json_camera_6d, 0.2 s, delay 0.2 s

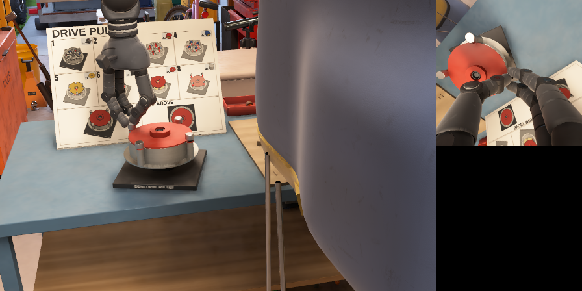R -189 -64 1145, 3 91 41, -86 -19 47, 0, tips 0 -7 174, 15 8 178, -15 4 176. Camera 534, -2 -91 -42
{"arm": {"position": [-0.189, -0.064, 1.145], "rotation": [-0.507, 0.368, -0.780, -0.862, -0.188, 0.471], "gripper": 0.000, "thumb": [0.000, -0.007, 0.174], "index": [0.015, 0.008, 0.178], "middle": [-0.015, 0.004, 0.176]}}

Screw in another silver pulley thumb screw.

{"arm": {"position": [-0.188, -0.064, 1.147], "rotation": [-0.603, 0.347, -0.718, -0.797, -0.228, 0.559], "gripper": 0.000, "thumb": [0.000, 0.003, 0.169], "index": [0.015, -0.002, 0.173], "middle": [-0.015, -0.001, 0.173]}}
